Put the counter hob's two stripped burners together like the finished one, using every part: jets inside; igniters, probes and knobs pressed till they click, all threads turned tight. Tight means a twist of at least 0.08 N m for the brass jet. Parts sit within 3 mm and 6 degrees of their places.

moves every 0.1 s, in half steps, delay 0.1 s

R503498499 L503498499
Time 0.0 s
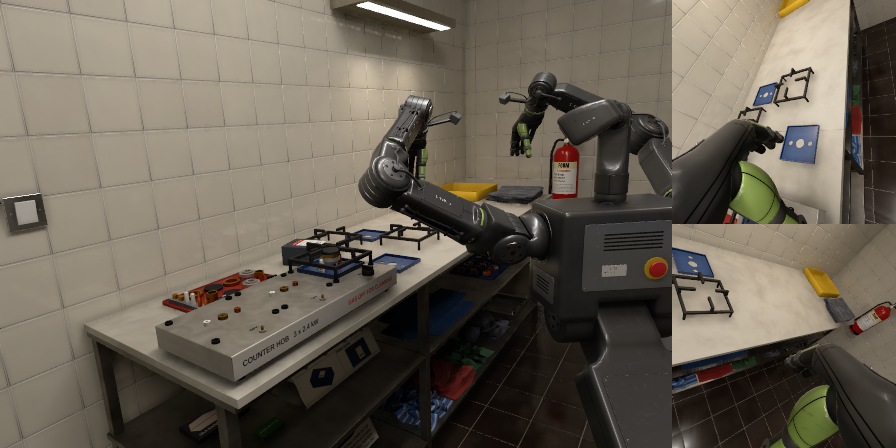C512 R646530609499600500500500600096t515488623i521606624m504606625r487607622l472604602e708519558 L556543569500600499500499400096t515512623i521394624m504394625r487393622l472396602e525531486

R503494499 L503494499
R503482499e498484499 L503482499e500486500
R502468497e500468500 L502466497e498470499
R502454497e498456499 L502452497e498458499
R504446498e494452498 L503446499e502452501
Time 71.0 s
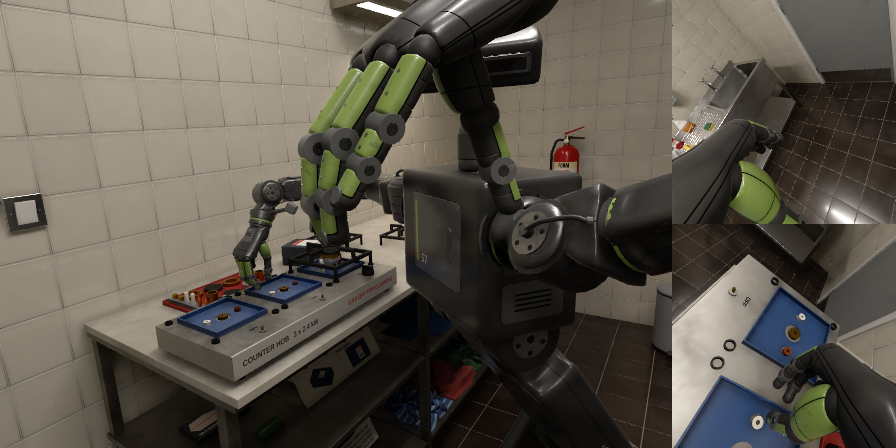C512 R447593518515598516436522427032t515517627i523581628m505547611r490540566l478539559e519541566 L514514314501600500596499527096t515512623i521394624m504394625r487393622l472396602e599509318

Ri494518496m501501473
Rm500502488
hold
hold
R489494517499506502500t500514501i499490501
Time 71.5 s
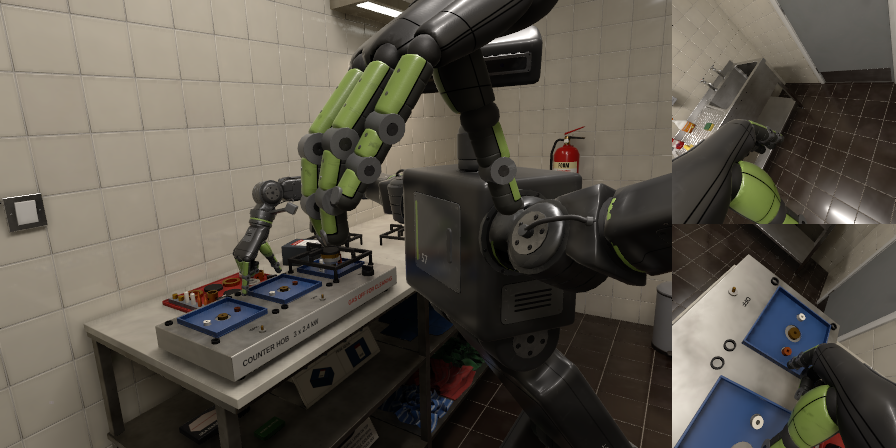C512 R447593518515598516436522427071t515488623i515606624m506543575r490540566l478539559e519541566 L514514314501600500596499527096t515512623i521394624m504394625r487393622l472396602e599509318

R476490537498512503500t500516501i500489501
R463484554495518504500t500514501i500486501
R454482568495522504500t500511500i500487500
R450478582496526507500t500513500i500487500
R448476588495528508500t500512500i500488500
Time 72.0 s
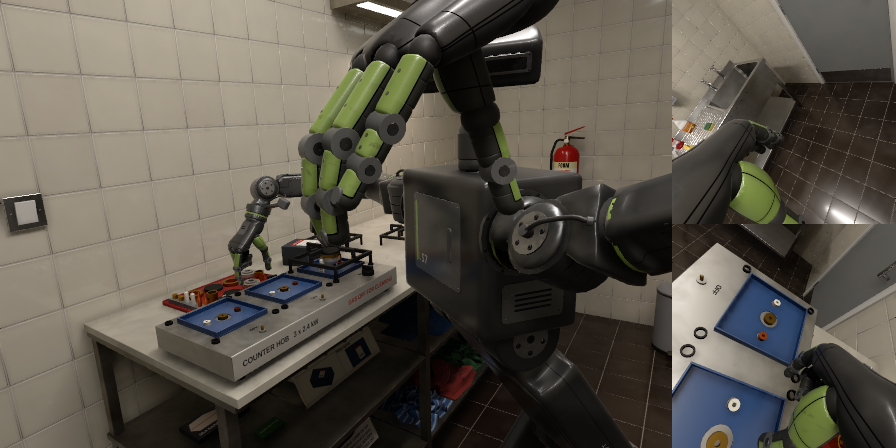C512 R439590531514598510425518436042t515508625i515586625m506543575r490540566l478539559e519541566 L514514314501600500596499527096t515512623i521394624m504394625r487393622l472396602e599509318

R446474591496528509500t500510500i500488500
R443474592496528509500t500509500i500488500
R442474591496530509500t500508500i500495500
R443474589497530508500t500502500i500495500
R443474589499528509500t500500499i500499500
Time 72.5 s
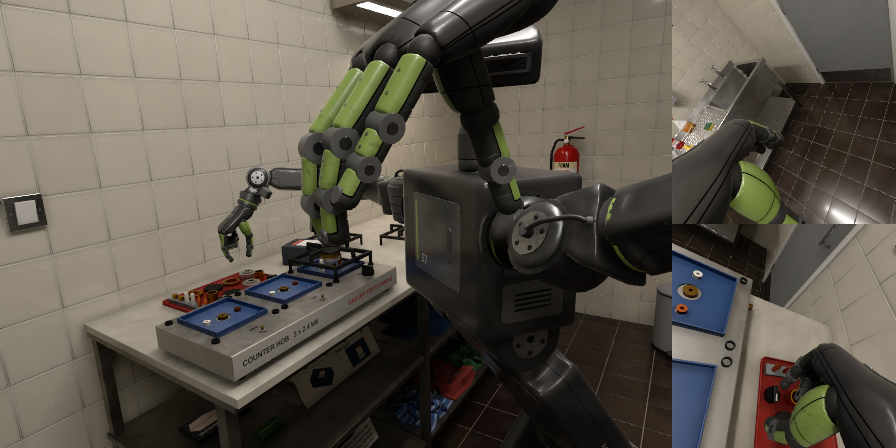C512 R424583555508600502410508458019t515523625i515571625m506543574r490540566l478539559e513541564 L514514314501600500596499527096t515512623i521394624m504394625r487393622l472396602e599509318

R446474589501528510500t501510497i501488497m500500499r500500499l501500499
R453476577501526510500t500503500i500498500m500501500r499500500l501500500
R459480564499522509500t501513497i501488497m500500499r500500499l500500499
R471486545501516506500t499496501i499504501m500500501r500500501l500500501
R481488530502510504500t499496501
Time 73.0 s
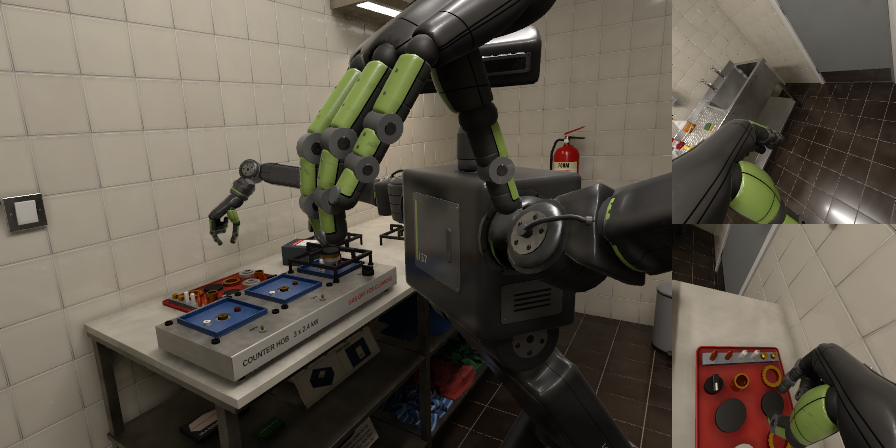C512 R411578576501600499402501480006t516532623i516561624m506543574r490540565l479539559e502542559 L514514314501600500596499527096t515512623i521394624m504394625r487393622l472396602e599509318

R490492515t499493502
Re497492498 Le500500500
R501496498
hold
hold
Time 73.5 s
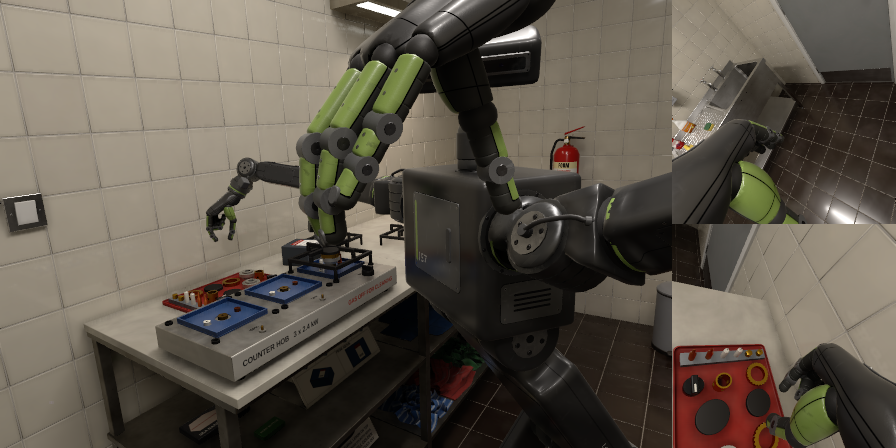C512 R409577579500600500402500482016t514525625i515568625m506543575r490540567l479539560e500540558 L514514314501600500596499527096t515512623i521394624m504394625r487393622l472396602e599509318

hold
hold
hold
R501496498
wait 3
B499497505
B498488519
R500498500 B496475537
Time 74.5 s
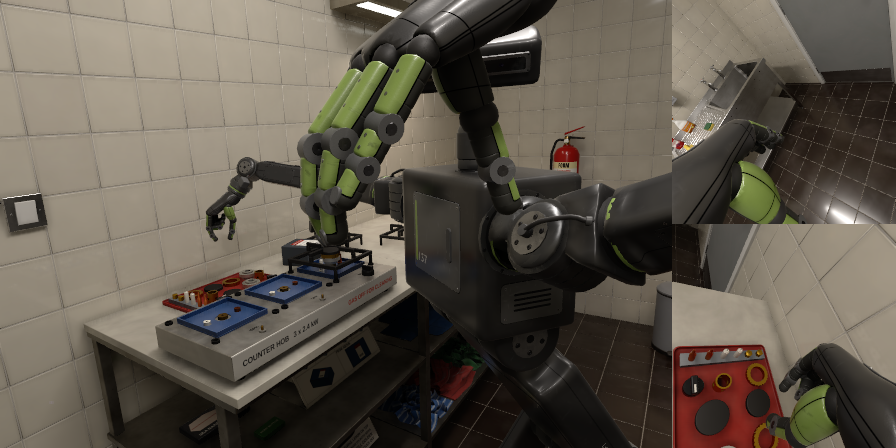C512 R407577577500600500402500481016t514525625i515568625m506543575r490540567l479539560e497540558 L515514314501600501596499528096t515512623i521394624m504394625r487393622l472396602e601509320

B495465552
B495461558
B495463554
B496471542
B498484524
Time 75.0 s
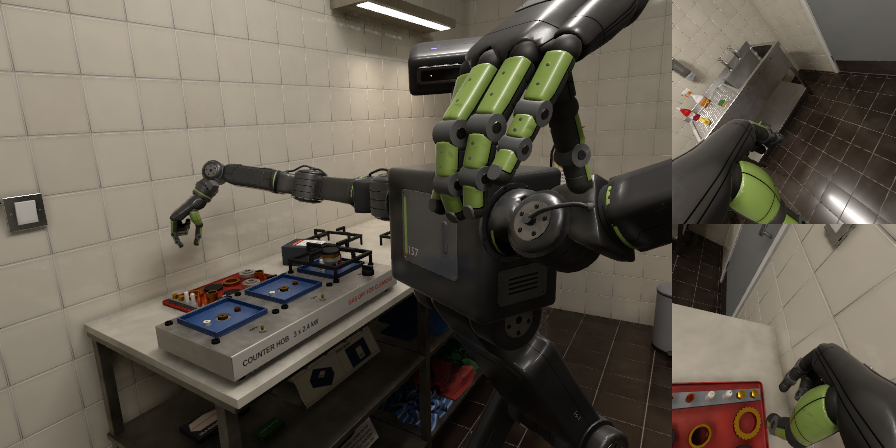C512 R381577565500600500407500463016t514525625i515568625m506543575r490540567l479539560e473540562 L536513327501600500589499545096t515512623i521394624m504394625r487393622l472396602e620509347

hold
hold
hold
hold
hold
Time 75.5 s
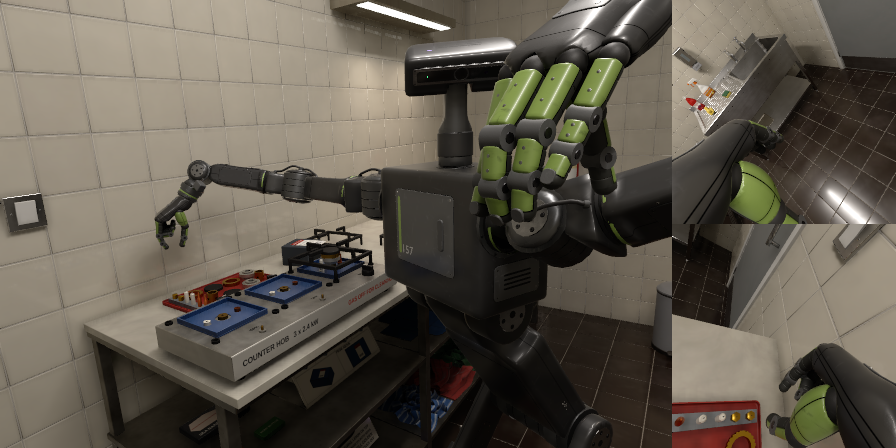C512 R378576560500600501408500461016t514525625i515568625m506543575r490540567l479539560e471540561 L539515325501600501588499548096t515512623i521394624m504394625r487393622l472396602e621509349

hold
hold
hold
hold
hold
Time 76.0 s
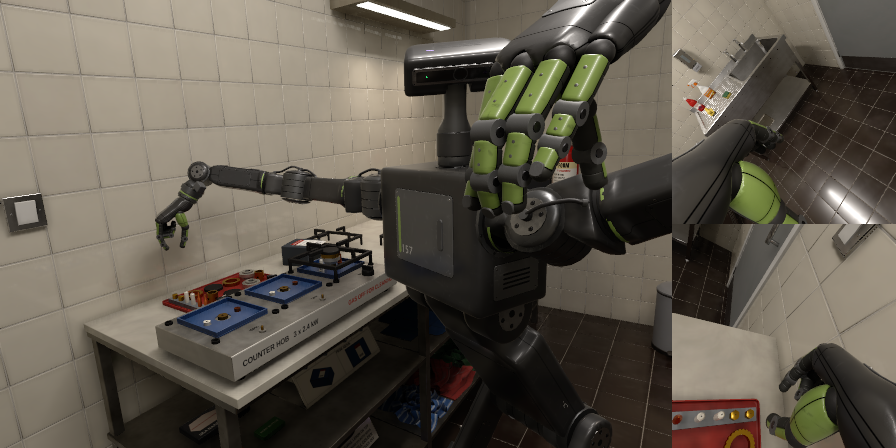C512 R377577562500600500408500461016t514525625i515568625m506543575r490540567l479539560e471540562 L539514327501600500588499547096t515512623i521394624m504394625r487393622l472396602e621509349

R501512498
R501530498
R501548498
R501558498
R499568497
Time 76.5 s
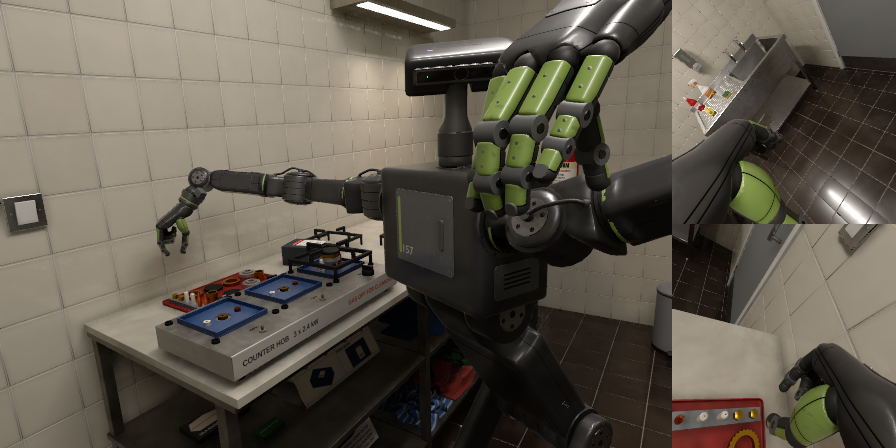C512 R377585561500600500408500461016t514525625i515568625m506543575r490540567l479539560e472543562 L539514327501600501588499548096t515512623i521394624m504394625r487393622l472396602e621509349

R500572496
R500566496
R501556498
R501538498
R501524498
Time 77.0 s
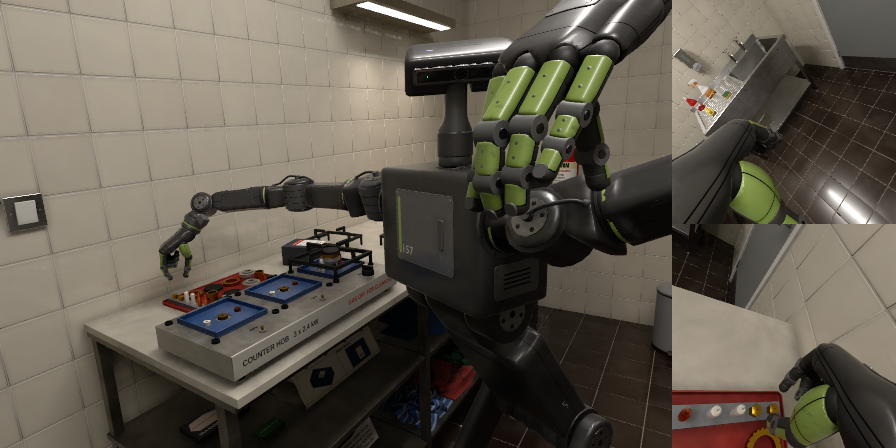C512 R377602561500600501408500461016t514525625i515568625m506543575r490540567l479539560e472547562 L539514327501600501588499548096t515512623i521394624m504394625r487393622l472396602e621509349

R501510498
R503502499
hold
hold
R500506500
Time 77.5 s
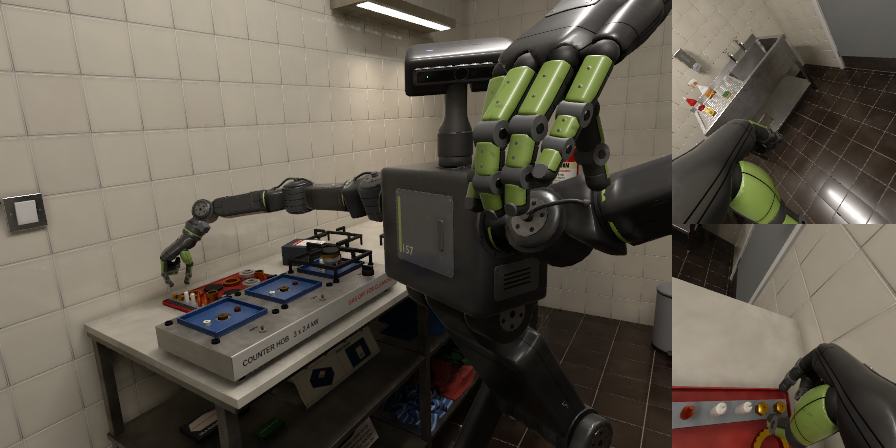C512 R377605561500600501408500461016t514525625i515568625m506543575r490540567l479539560e472548562 L539514327501600501588499547096t515512623i521394624m504394625r487393622l472396602e621509349

R502516501498500499500
R502524501
R502526501
R501528498499502502500
R501528498
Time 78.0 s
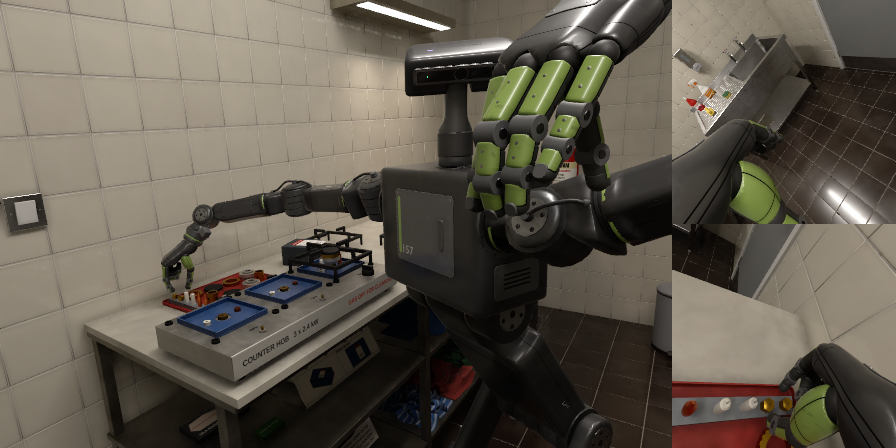C512 R377610561500600500408500461016t514525625i515568625m506543575r490540567l479539560e471550561 L539514327501600501588499548096t515512623i521394624m504394625r487393622l472396602e621509349

R503522499500500500500
R503514499
hold
R501500498
hold
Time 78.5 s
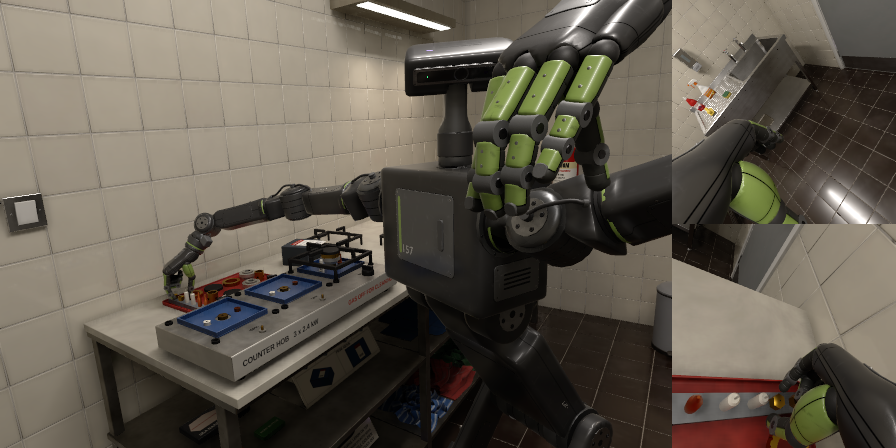C512 R377615561500600499408500462016t514525625i515568625m506543575r490540567l479539560e470551560 L539514327501600501588499548096t515512623i521394624m504394625r487393622l472396602e621509349

hold
Rt501507500i500496501
hold
Rt500506500i500495500
Rt500505500i501493500
Rt500505500i501493500
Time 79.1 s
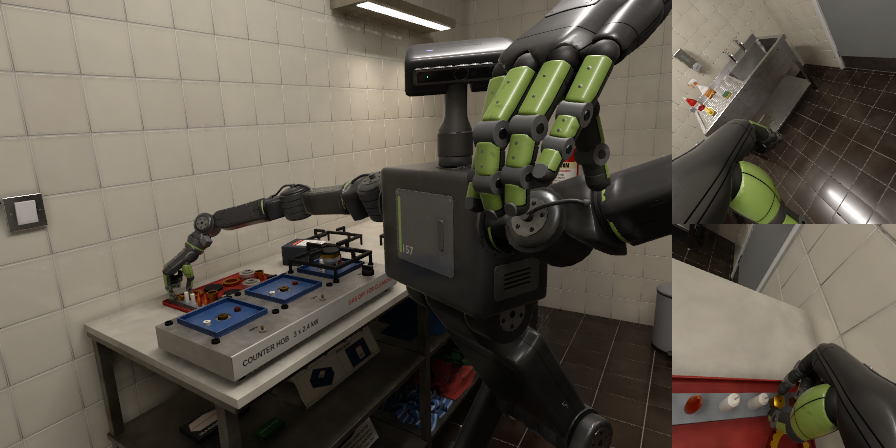C512 R377615561500600499408500462007t515532625i515563626m506543575r490540567l479539560e470551560 L539514327501600501588499548096t515512623i521394624m504394625r487393622l472396602e621509349

Rt500505500i501494500
Rt500503498i500496498m500500499r500500499
Rt501508497i501492497m500500497r500500497l500500498
Ri501492497
Rt501509498i501492498m500500497r500500497l501500497
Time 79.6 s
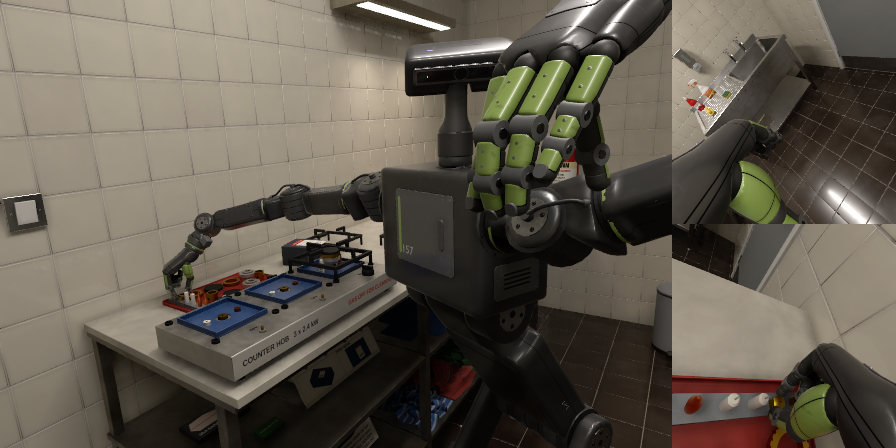C512 R377615561500600499408500462003t515533624i516560626m506543572r490540564l479539558e470551560 L539514327501600501588499548096t515512623i521394624m504394625r487393622l472396602e621509349

Rm500500497r500500497
Rm500500497r500500497l501501498
Rm500500497r500500497l500500498
R500488500
R500468500m500500497r500501497l500500498
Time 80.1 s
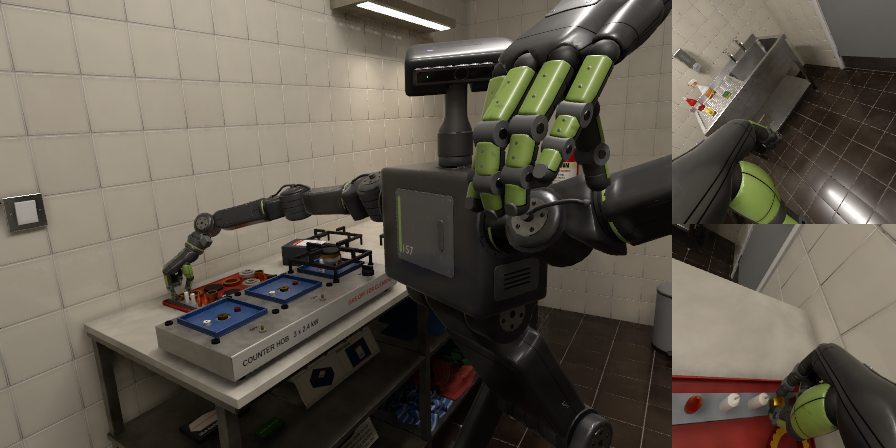C512 R377614561500600499408500462003t515534625i515560626m506544568r490540560l479540555e470551560 L539514327501600501588499548096t515512623i521394624m504394625r487393622l472396602e621509349

R503446499
R505426496
R517424480500494500500m500501498r500501499l500501499
R536440452500482500500
R551462431500474500500
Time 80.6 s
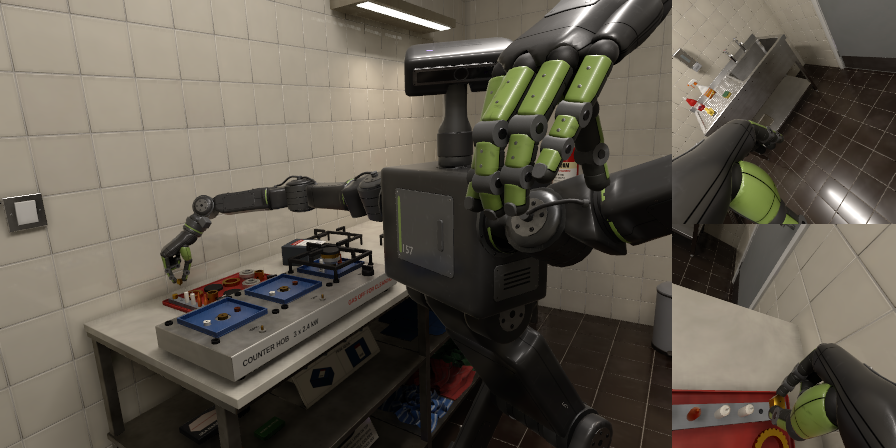C512 R381599556500600500410500456003t515534625i515560626m506545565r490542558l478541553e475545565 L539514327501600501588499548096t515512623i521394624m504394625r487393622l472396602e621509349

R560476422500472500500
R563484417500472500500
R562486414500474500500
R561486416498474499500
R560486417498474499500
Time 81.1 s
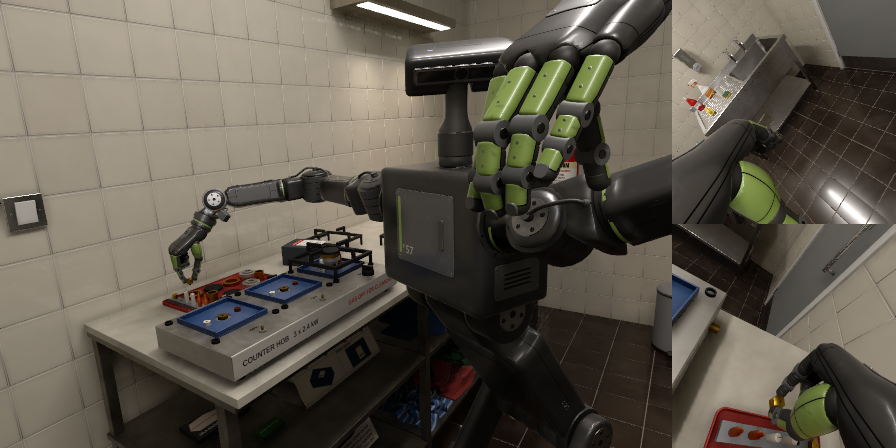C512 R396594535500600500424500435004t515534625i515560626m506545565r490542558l478541553e485541572 L539514327501600501588499548096t515512623i521394624m504394625r487393622l472396602e621509349

R560486417498474499500
R561488416498474499500
R559490415498474499500
R554492411500474500500
R552496412500472500500
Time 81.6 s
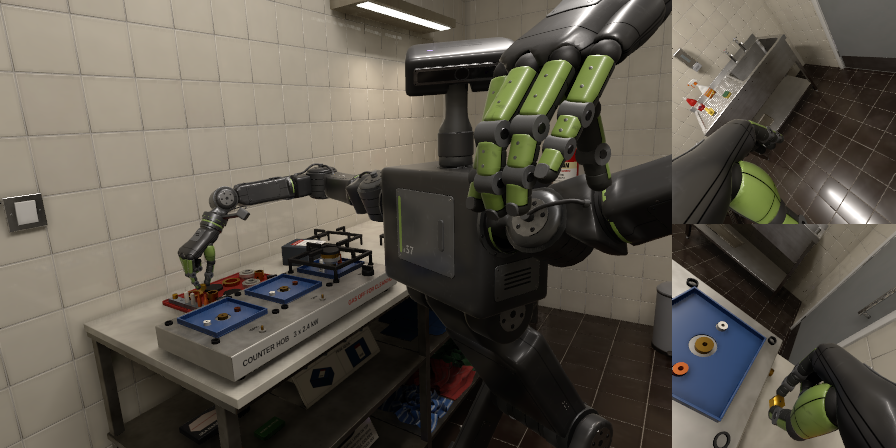C512 R412591512499600500441500419004t515534625i515560626m506545565r490542558l478541553e487540573 L539514327501600501588499548096t515512623i521394624m504394625r487393622l472396602e621509349

R557500415498472499500
R556504427498476499500
R552510441500480500500
R542512456500484500500
R531512470498488499500
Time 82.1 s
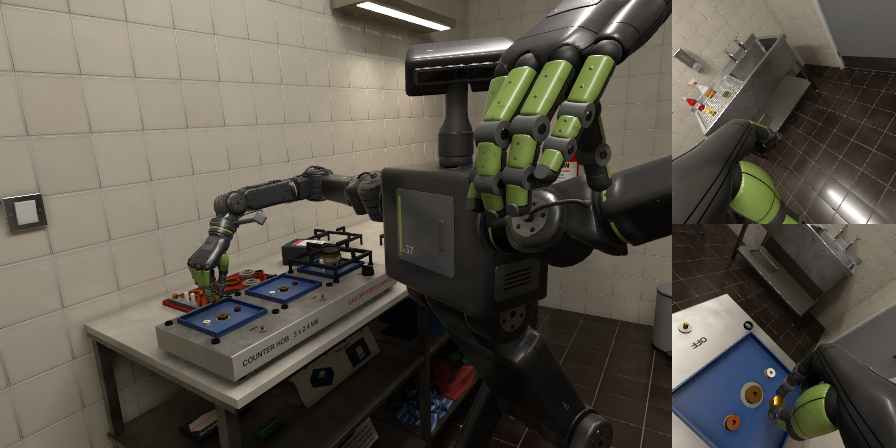C512 R426593494499600500459500409004t515534625i515560626m506545565r490542558l478541553e484541572 L539514327501600501588499548096t515512623i521394624m504394625r487393622l472396602e621509349

R518510483498494499500
R507504493
hold
R500498500
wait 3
R499500502
hold
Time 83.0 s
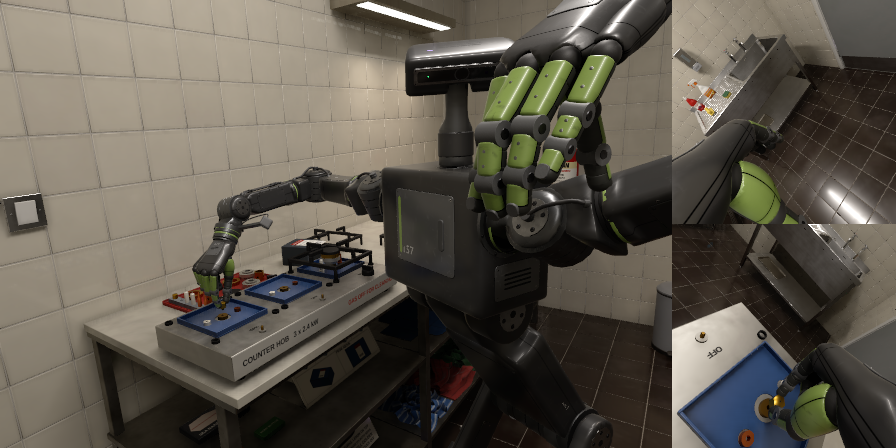C512 R428595492500600500462500408004t515534625i515560626m506545565r490542558l478541553e484542572 L539514327501600501588499548096t515512623i521394624m504394625r487393622l472396602e621509349

R501500503
hold
hold
hold
R498502499
R498504499
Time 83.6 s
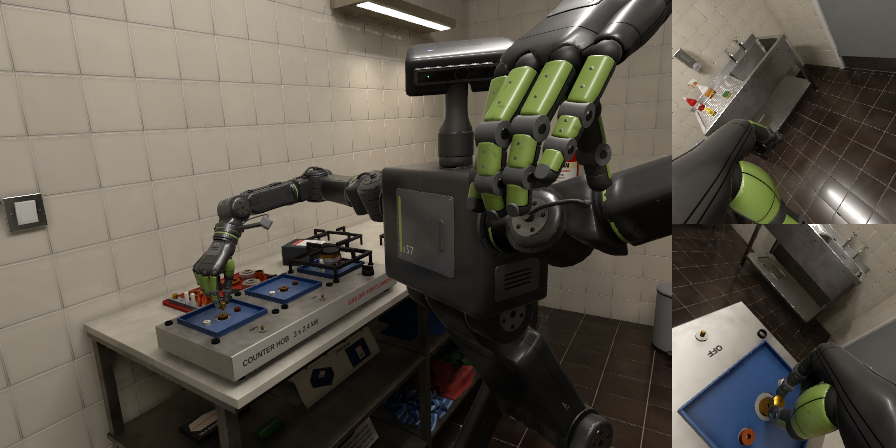C512 R428595492500600500462500408004t515534625i515560626m506545565r490542558l478541553e484542572 L539514327501600501588499548096t515512623i521394624m504394625r487393622l472396602e621509349

R498508499
R497508501
R499506502
R502504501
R502504501
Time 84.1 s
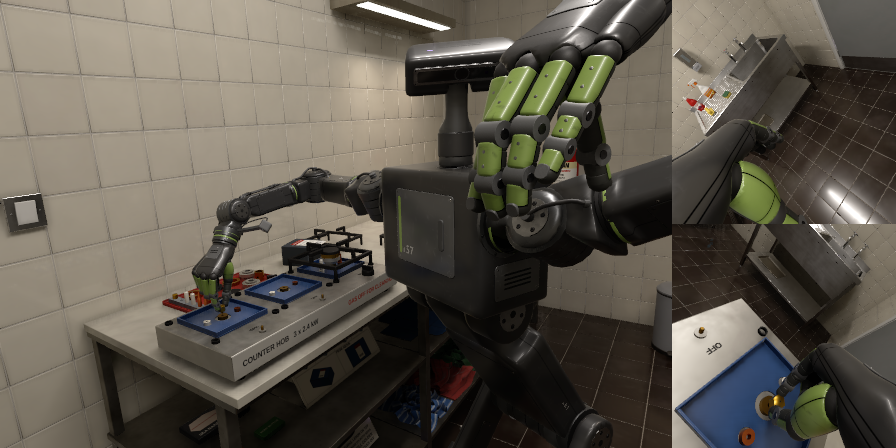C512 R427597492500600500462500408004t515534625i515560626m506545565r490542558l478541553e484542571 L539514327501600501588499548096t515512623i521394624m504394625r487393622l472396602e621509349

R500504500
R500504500
R500506500t500507498i502491497r499501499l500500499
R500506500
R500508500
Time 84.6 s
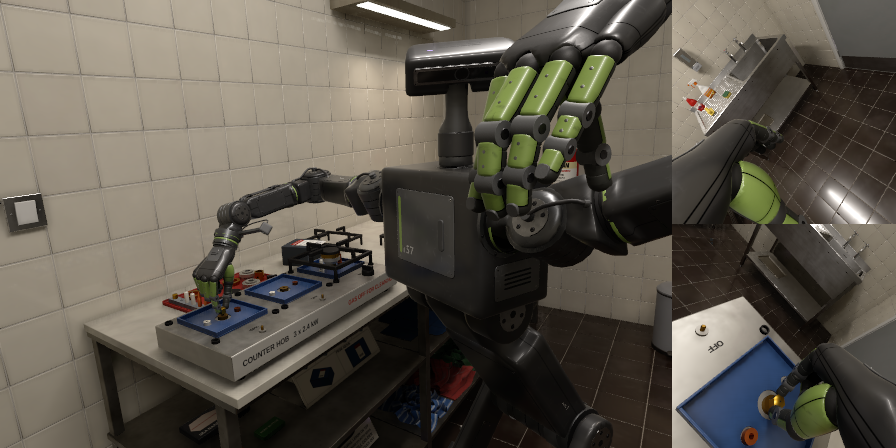C512 R427599492500600500462499408003t515534625i516560626m506545565r490542557l478541552e484542571 L539514327501600501588499548096t515512623i521394624m504394625r487393622l472396602e621509349

R500498500
hold
hold
R502498501
hold
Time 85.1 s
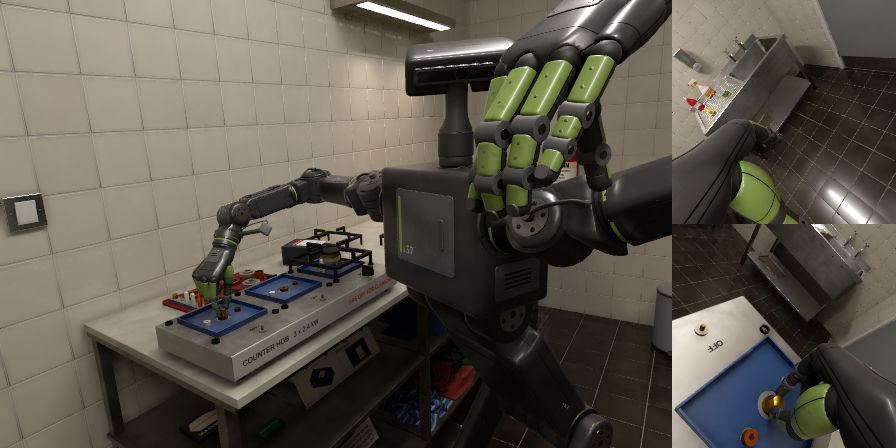C512 R427599492500600500462500408004t515533625i516559626m506545565r490542557l478541552e484542571 L539514327501600501588499548096t515512623i521394624m504394625r487393622l472396602e621509349

hold
Rt501507498i501493498m500500501r500500501
Rt500499500i500501500m500500502l500500501
Rt499495500i500505500m500500503r500499502l500499502
Rt496496500i503504500r500499502l500499503
Rt492499500i508500500m500500502r500499503
Rt489504500i511496500m500500502r500500502l501500502
Rt490506500i510494500m500500502r500500502
